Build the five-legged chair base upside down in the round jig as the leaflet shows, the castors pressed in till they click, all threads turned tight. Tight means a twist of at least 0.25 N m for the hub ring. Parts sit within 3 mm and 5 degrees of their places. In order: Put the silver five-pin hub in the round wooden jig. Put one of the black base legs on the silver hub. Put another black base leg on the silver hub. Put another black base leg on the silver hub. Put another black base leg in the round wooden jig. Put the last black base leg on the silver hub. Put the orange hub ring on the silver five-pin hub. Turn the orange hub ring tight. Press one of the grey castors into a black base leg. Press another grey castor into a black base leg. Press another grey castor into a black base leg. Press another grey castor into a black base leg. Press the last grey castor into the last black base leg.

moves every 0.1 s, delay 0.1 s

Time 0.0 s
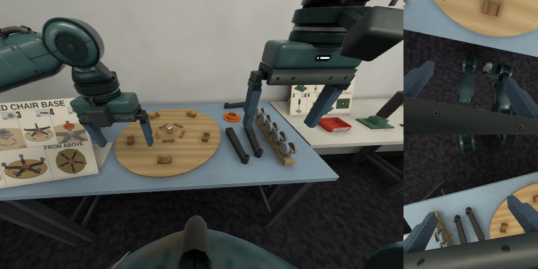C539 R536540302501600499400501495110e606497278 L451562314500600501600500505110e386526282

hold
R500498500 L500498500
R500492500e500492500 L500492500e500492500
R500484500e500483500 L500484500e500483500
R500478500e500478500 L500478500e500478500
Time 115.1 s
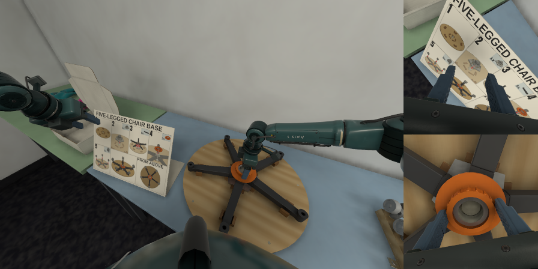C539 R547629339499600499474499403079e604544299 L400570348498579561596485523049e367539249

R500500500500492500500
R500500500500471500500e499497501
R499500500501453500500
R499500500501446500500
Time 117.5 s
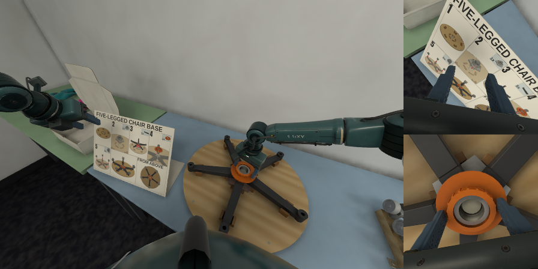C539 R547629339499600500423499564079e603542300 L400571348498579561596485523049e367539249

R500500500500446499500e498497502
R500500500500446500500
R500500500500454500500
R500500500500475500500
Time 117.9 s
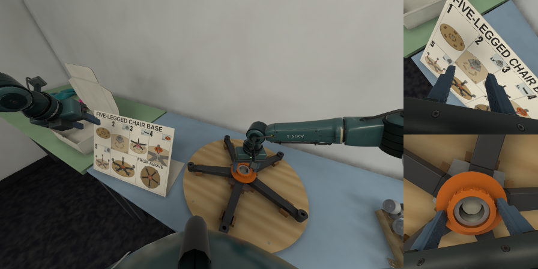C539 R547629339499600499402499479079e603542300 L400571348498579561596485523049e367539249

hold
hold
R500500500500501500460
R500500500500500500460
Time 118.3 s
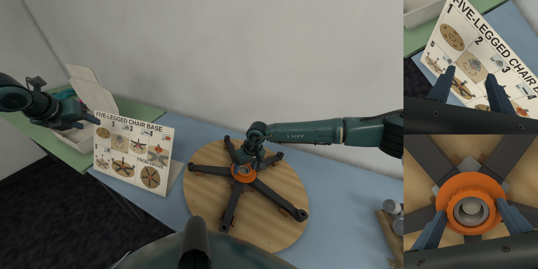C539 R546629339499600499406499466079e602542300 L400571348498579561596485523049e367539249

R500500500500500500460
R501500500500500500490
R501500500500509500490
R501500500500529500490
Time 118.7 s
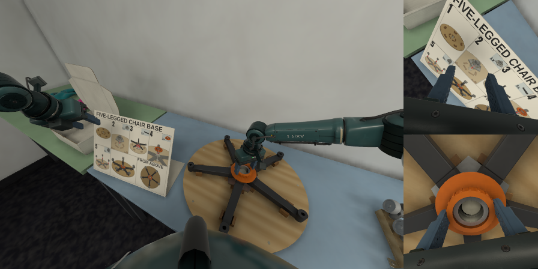C539 R546629339499600499405498468068e603542300 L400571348498579561596485523049e367539249

R501500500500546500500e500497501
R501500500500553500500
R501500500500555500500
R501500500499554500500
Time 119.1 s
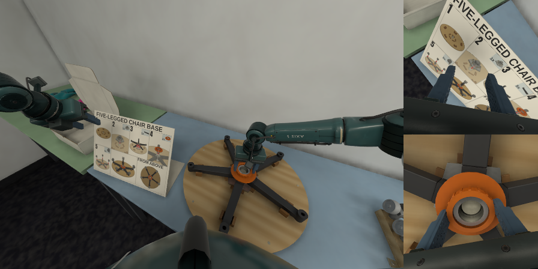C539 R546630339499600500406499534068e602542300 L400571348498579561596485523049e367539249

R502500500499554500500
R502500500499555500500
R502500500499554500500e499499501
R502500500499555500500
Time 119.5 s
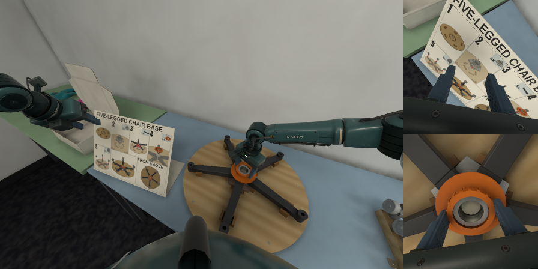C539 R546630339499600500460500592068e603543300 L400571348498579561596485523049e367539249

R502501499499555500500
R502501499499555500500
R502501499499555500500
R502501499499554500500e500499500
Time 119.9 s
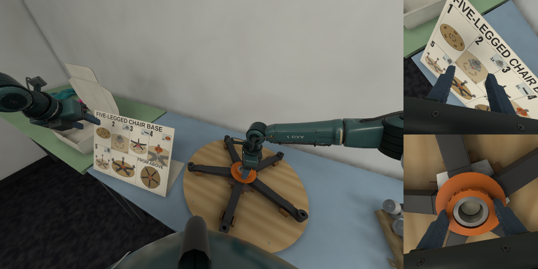C539 R546630340498600500530500595068e603543300 L400571348498579561596485523049e367539249

R502501499498554500500
R502501498498554500500
R502501498498554501500
R502501498498554501500
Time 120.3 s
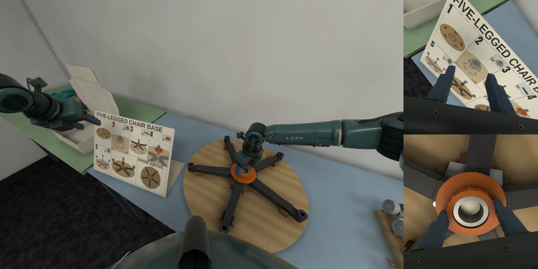C539 R546630340500600501594500535068e603544300 L400571348498579561596485523049e367539249

R501501498498555502500e500500500
R501501498498555502500
R501501498499555502500
R501501498499554502500
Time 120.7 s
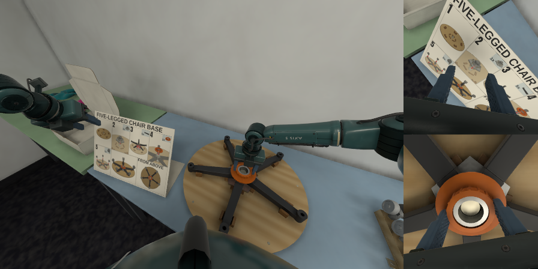C539 R546631340500600500594500465068e602544300 L400572348498579561596485523049e367539248

R501500498500547502500
R500500498500530502500
R500500498500514501500
R500500499500509501500e502496499
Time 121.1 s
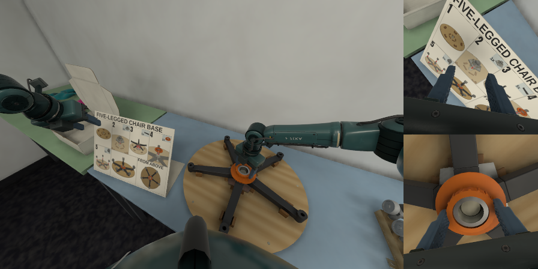C539 R546631340500600499552499414068e603546300 L400572348498579561596485523049e367539248

R500500499501508501500
R500500499501508501500
R500500499501508501500
R500500499501508501500
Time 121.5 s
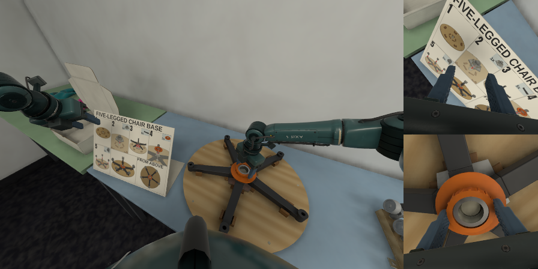C539 R546630340500600499541499409068e602544300 L400570348498579561596485523049e367539249

R500500499501508501500
R500500499501508501500
R500500499501508501500
R500500499501508501500
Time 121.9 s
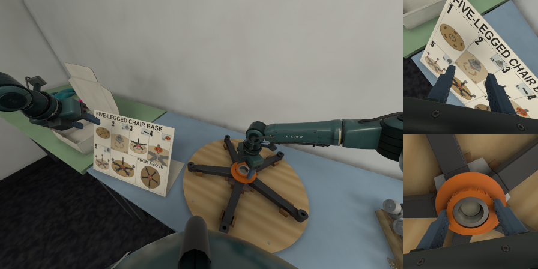C539 R546630340500600499531499405068e603544300 L400570348498579561596485523049e367539249

R500500499501508501500
R500500499501509501500
R500500500500500500500
hold
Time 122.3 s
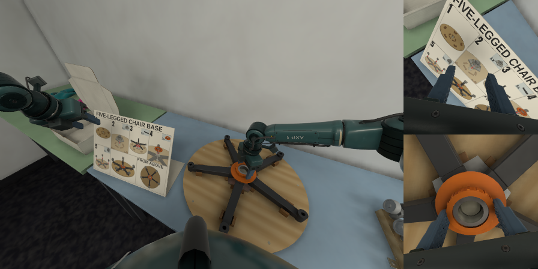C539 R546630340499600500521500402068e603544300 L400570348498579561596485523049e367539249

hold
hold
hold
R500500500500500500512
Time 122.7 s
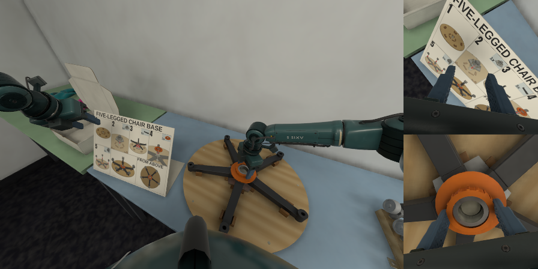C539 R546630340499600500523500403067e603544300 L400570348498579561596485523049e367539249

hold
hold
hold
hold
R500500500500488500500
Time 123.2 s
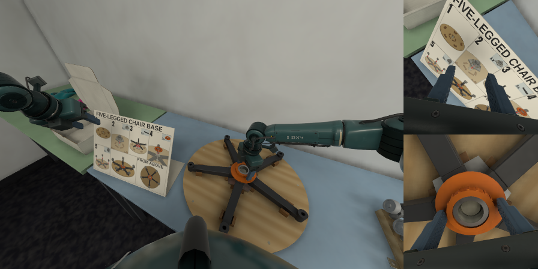C539 R546630340499600500523500403079e603544300 L400570348498579561596485523049e367539249

R500500500500469500460
R500500500500470500460
R500500500500485500460
R500500500500496500460
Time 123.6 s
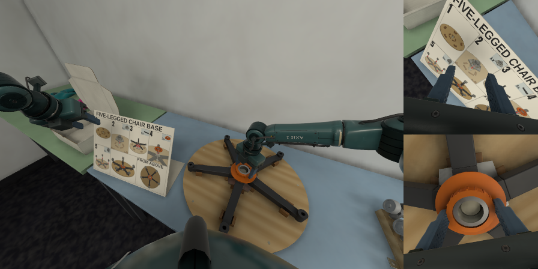C539 R546630340499600499555500416069e603545300 L400570348498579561596485523049e367539249

R500500500500500500490
R500500500500503500490
R500500500500506500490
R500500500500507500500
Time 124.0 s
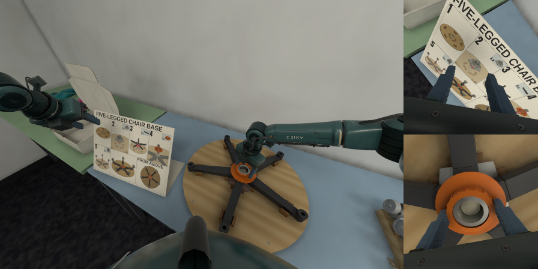C539 R546630340499600499552500414069e603545300 L400570348498579561596485523049e367539249

R500500500500508500500
R500500500500509500500
R500500500500509500500
R500500500500499500500
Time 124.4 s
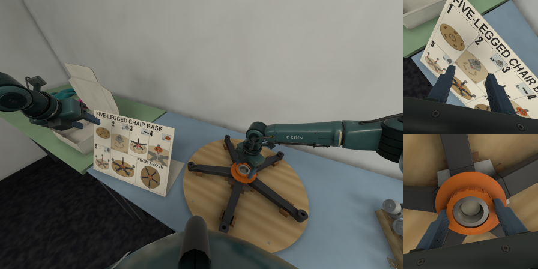C539 R546630340499600499545500410069e603545300 L400570348498579561596485523049e367539249

hold
hold
hold
hold
R500500500500498500516
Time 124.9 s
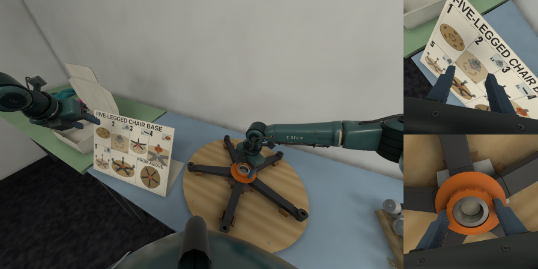C539 R546630340499600499546500411069e603545300 L400570348498579561596485523049e367539249

hold
hold
hold
hold
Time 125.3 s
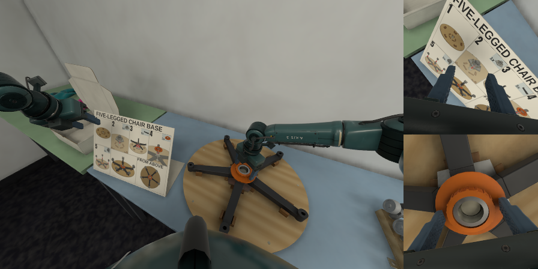C539 R546630340499600499547500412085e603545300 L400570348498579561596485523049e367539249

hold
R503488497500495500500
R506478493500490500487
R510478489500486500500
R512486487500483500500
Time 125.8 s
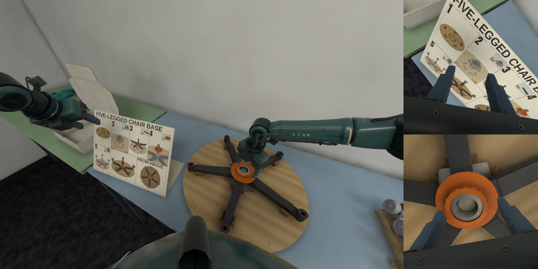C539 R548624338499600499556500417077e605543298 L400570348498579561596485523049e367539249

R512491487500481500500
R512493486499481500500
R513494486499481500500
R512496486499482500500
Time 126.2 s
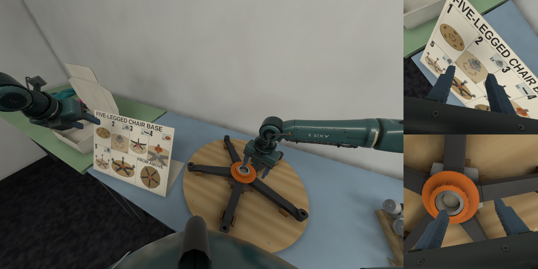C539 R554619332499600499577500436072e612540292 L400570348498579561596485523049e367539249

R512497487500482500500
R511496488500484500500
R508497491499488500500e505495493
R505498494499492500500
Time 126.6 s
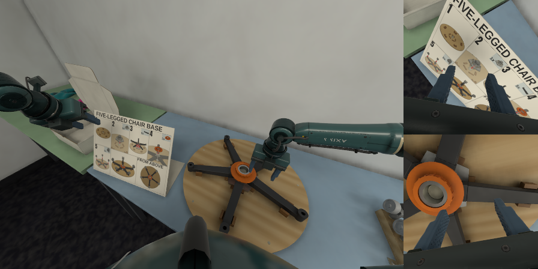C539 R559617326499600498591500459072e617538286 L400570348498579561596485523049e367539249

R502499497500496500500
hold
hold
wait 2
B497501494
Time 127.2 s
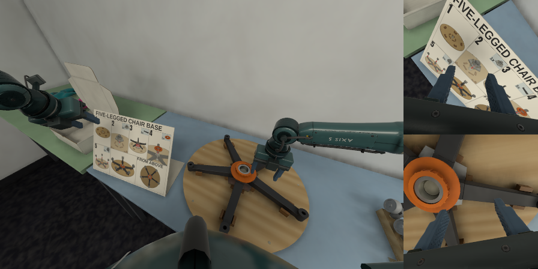C539 R559617325499600498593500462072e618538285 L400570348498579561596485523049e367539249

B493502484
B488503472
B483505461
R501500500 B478507450
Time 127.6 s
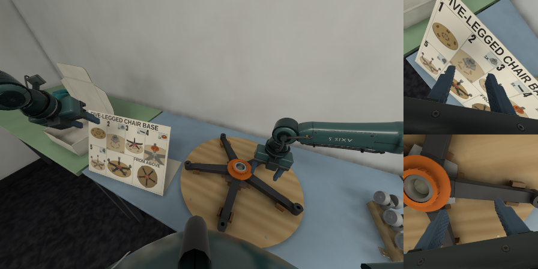C539 R559617325499600498593500462072e619538282 L400570348498579561596485523049e367539250

B474508441
B471509435
B469510429
B467511425
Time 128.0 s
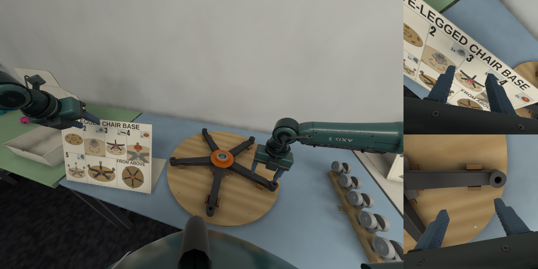C539 R559617325499600498593500462072e619538280 L400570348498579561596485523049e368539251

B466512422
B466512422
B467511424
B469510428
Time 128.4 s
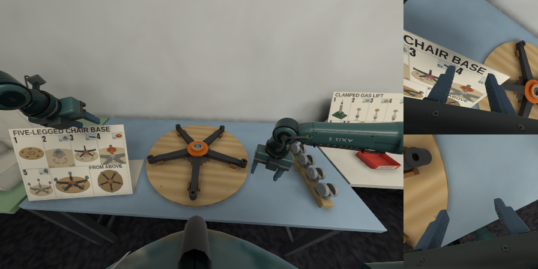C539 R559617325499600498593500462072e620538280 L400570348498579561596485523049e368539251

B471510432
B473509438
B477507448
B482506457
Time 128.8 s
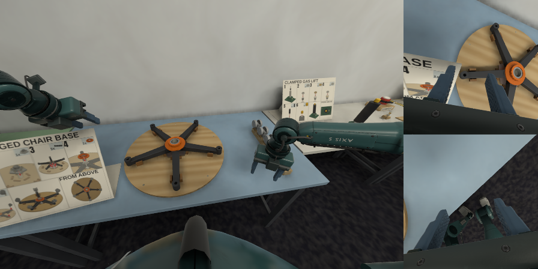C539 R559617325499600498593500462072e619538282 L400570348498579561596485523049e368539250

B486504467
B491503479
B496501491
B505503498
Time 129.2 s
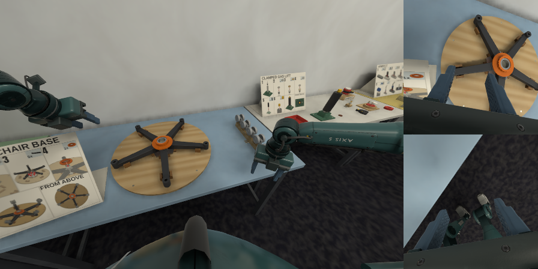C539 R559617325499600498593500462072e618538285 L400569348498579561596485523049e367539249

B518507500
B531514500
B542519500
B549522500
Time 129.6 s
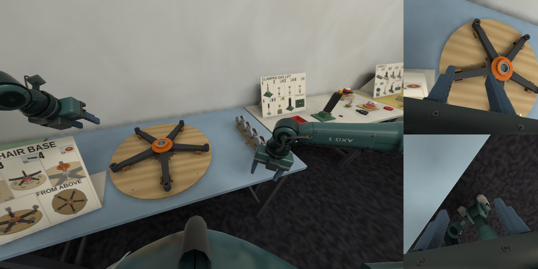C539 R559617326499600498593501462072e617538288 L400569348498579561596485523049e366539252

B551523499
B548522499
B540518499
B530513500
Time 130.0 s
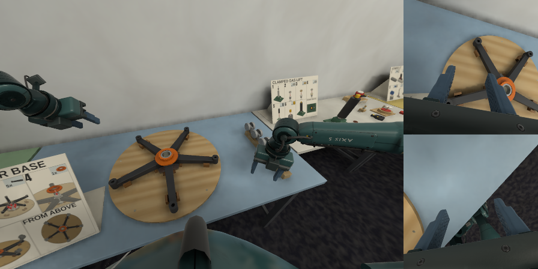C540 R560617325499600498593500462072e617538287 L400570347498579561596485523049e367539250

B516507500
hold
hold
hold
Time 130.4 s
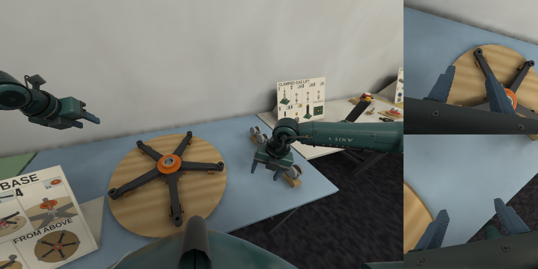C539 R560617325499600498593500462072e618538285 L400570348498579561596485523049e367539249

hold
hold
hold
hold
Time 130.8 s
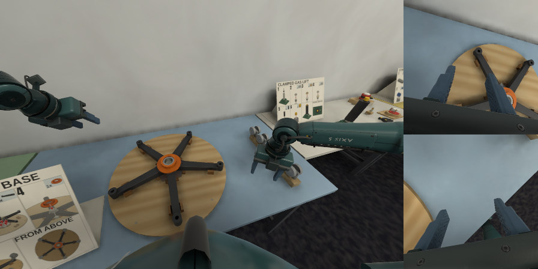C539 R559617325499600498593500462072e618538285 L400570348498579561596485523049e367539249

R512498509500494500500e501495498 Le499494499
R524496519500488500500
R532495526500484500500
R536495529500482500500
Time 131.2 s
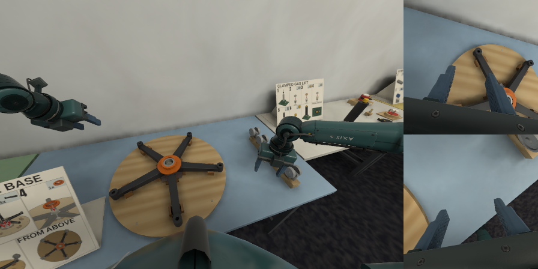C539 R568617333499600498597500477072e619538284 L400572348498579561596485523049e367539249

R538494530500481500500
R538494530500480500500
R537494530500480499500
R537495530500481499500
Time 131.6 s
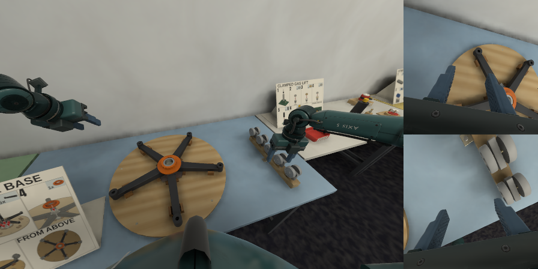C539 R582615344499600497600501502072e620538283 L400571348498579561596485523049e367539249

R535501527500482500500
R531508524500484500500
R520514517501489499500
R509515509501494499500
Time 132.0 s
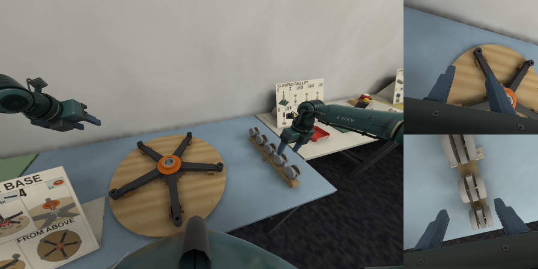C539 R597617356500600497597501526072e617540287 L400571348498579561596485523049e367539249

R503510503
hold
hold
hold
R498508499500500501491e499499502
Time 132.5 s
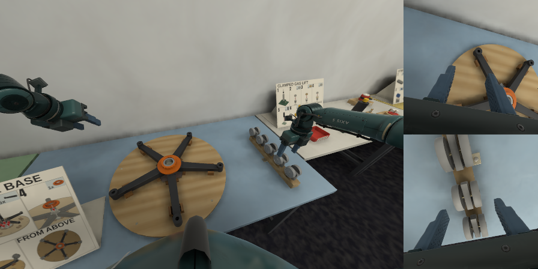C539 R598620357501600497596500529072e615542289 L400571348498579561596485523049e367539249

R496517498
R497521499
R499521500
R500521500
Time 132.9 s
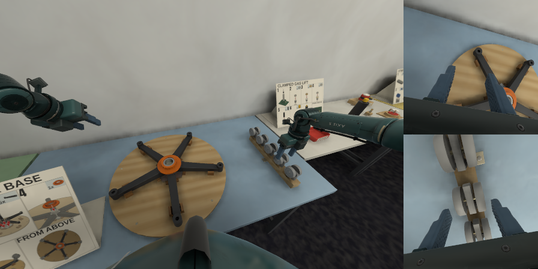C539 R597627356500600497596501529063e614545290 L400571348498579561596485523049e367539249

R500520501
R500519500
R500515500
R500508500
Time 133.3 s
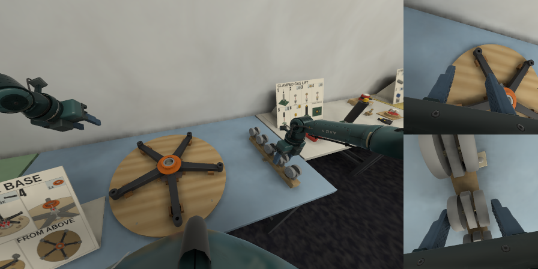C539 R597636356500600497596501529063e612549292 L400571348498579561596485523049e367539249

hold
hold
R500500500501500500460
R500500500501500500460
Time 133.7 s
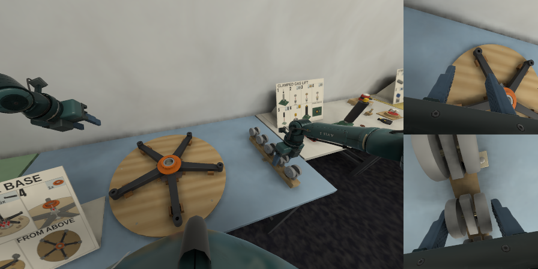C539 R597637356500600498596501529060e612549292 L400571348498579561596485523049e367539249

R500500500500500500460
R500499500500500500460
R500500500500500500490
R500500500500500500490
R500499500500500500490
